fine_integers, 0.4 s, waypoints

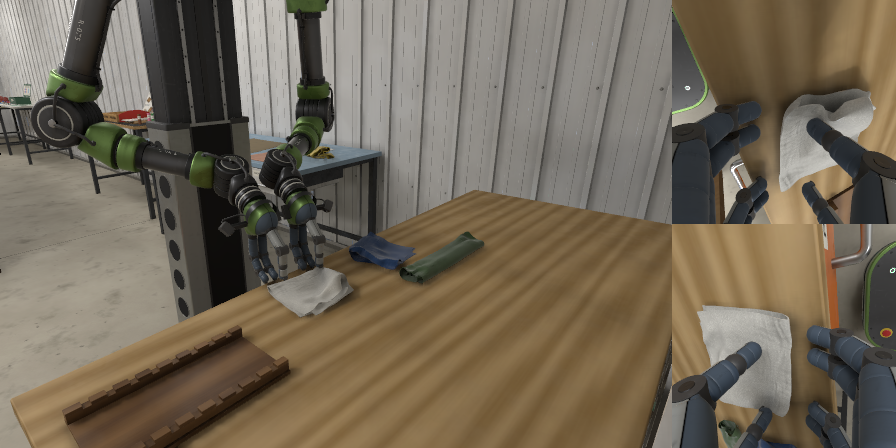R 345 -129 892, 40 -4 -91, -91 9 -40, 40, tips 0 -29 146, 12 28 146, -12 28 147. L 357 -36 891, 40 -10 -91, 89 -22 41, 41, tips 0 29 145, 12 -28 146, -12 -29 146. Base. Camera 974 -609 1279, -65 68 -34, 73 69 -1
34483,-12900,89240,-18954,21016,-4444,4025,0,-2903,14561,1151,2837,14627,-1152,2827,14661,35731,-3569,89100,21935,17147,3601,4065,0,2927,14539,1152,-2833,14641,-1151,-2863,14640,0,0,0

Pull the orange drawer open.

34372,-13225,92436,-19273,21893,-3514,3987,0,-2975,14551,1152,2844,14639,-1151,2861,14672,35512,-3174,92377,22452,17991,2809,4066,0,2984,14536,1152,-2870,14636,-1152,-2884,14646,4,10,2
